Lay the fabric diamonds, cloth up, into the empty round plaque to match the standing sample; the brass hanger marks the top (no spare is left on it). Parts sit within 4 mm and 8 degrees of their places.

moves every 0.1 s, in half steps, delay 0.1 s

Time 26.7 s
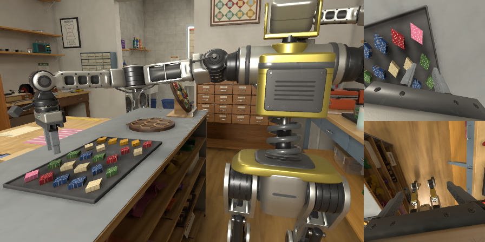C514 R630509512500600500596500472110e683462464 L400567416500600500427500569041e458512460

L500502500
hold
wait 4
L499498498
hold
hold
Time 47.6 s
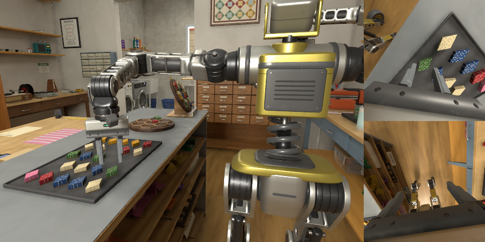C514 R630509512500600500596500472110e683462464 L450569402500600500403500477041e460498472

L500530500
L500534500500498500500
L499526498500498500493
L499516498
L500508500
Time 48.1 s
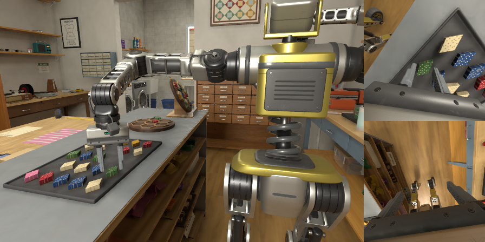C514 R630509512500600500596500472110e683462464 L450576402500600501403500475034e459500470

hold
hold
L500500500498500501486
hold
L500496500500502500500
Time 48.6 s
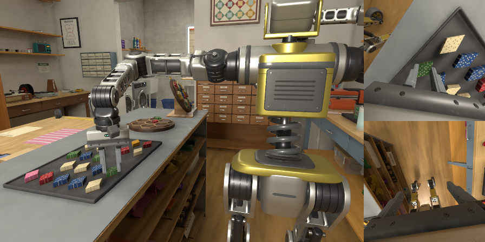C514 R630509512500600500596500472110e683462464 L450577402500600500403500475029e459500470

L500480500500504500500
L501462504500510500500
L504450528500520500500
L507450551500530500500
L513462577500536500500
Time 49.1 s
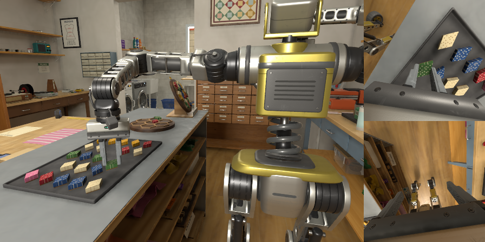C514 R630509512500600500596500472110e683462464 L451568406499600500401499486029e462493477

L515476596500536497500
L516486604500536497500
L518492606500536500500
L518494606500536500500
L516496607502536499500
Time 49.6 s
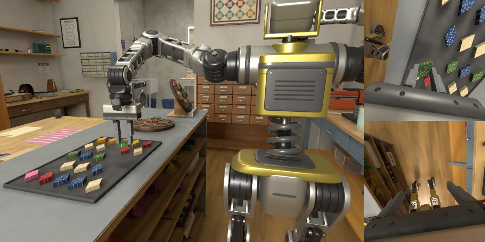C514 R630509512500600500596500472110e683462464 L455563432499600500402499520029e478474495

L516496607502536499500
L516496607500536500500
L518496606500536500500
L518498606502536499500
L518498606502536499500
